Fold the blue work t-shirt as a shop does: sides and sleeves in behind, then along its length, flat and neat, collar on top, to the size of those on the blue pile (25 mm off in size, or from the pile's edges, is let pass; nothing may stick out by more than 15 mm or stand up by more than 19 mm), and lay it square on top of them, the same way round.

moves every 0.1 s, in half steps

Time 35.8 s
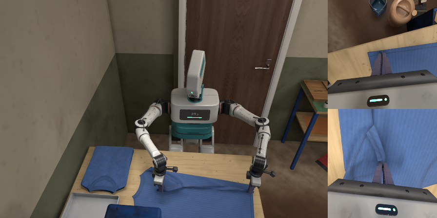C539 R485840475500600500478500402005e455775543 L616840470500600500479500402004e641773540

hold
hold
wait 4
R500500496
R500500488 L501502497
R501502486
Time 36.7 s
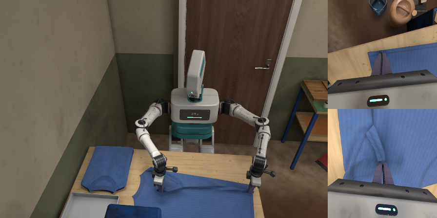C539 R485840474500600500478500402005e456775543 L616840470500600500479500402004e641773540

R500502484 L501502497
R499500482 L499502498
R499500482
R498502485 L501502497
R497502488
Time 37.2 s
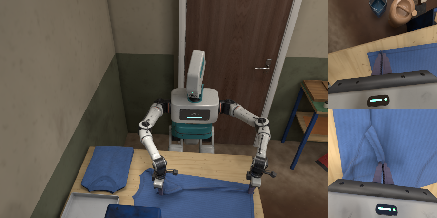C539 R485840469500600500478500402005e462776541 L616840469500600500479500402004e641773540

R500500493
hold
hold
R499500498
hold
R500500500500500500515 L500502500500500500516
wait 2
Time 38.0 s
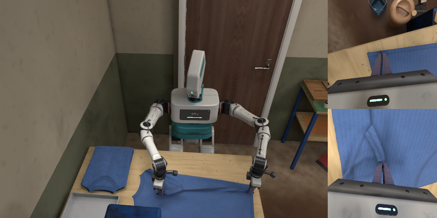C539 R485840468500600500478500402005e463777540 L616841469500600500479500402004e641774540

L500500500
hold
hold
hold
hold
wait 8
